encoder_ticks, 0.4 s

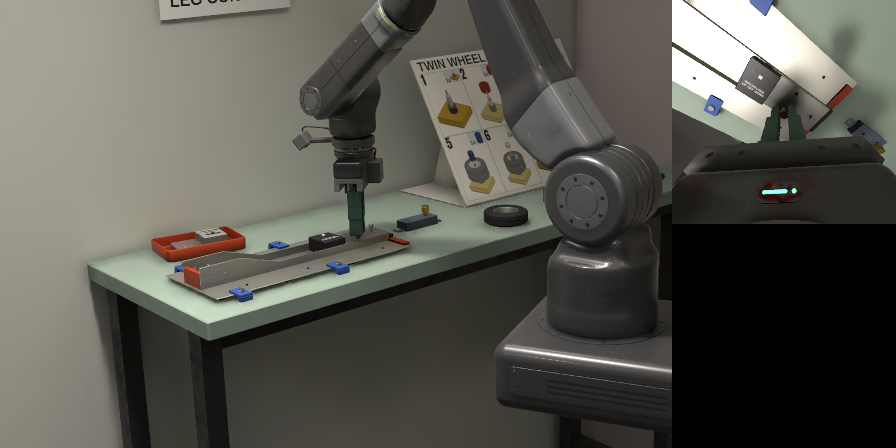R joints 12 39 92 0 49 153, 507 -165 40, 0 0 -100, 26 -97 0, 11. Torso joints 441. Camera -296 1410 535, 45 -85 -27, -89 -46 -5
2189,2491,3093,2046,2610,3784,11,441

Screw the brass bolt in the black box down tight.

2189,2493,3092,2047,2611,3956,26,441
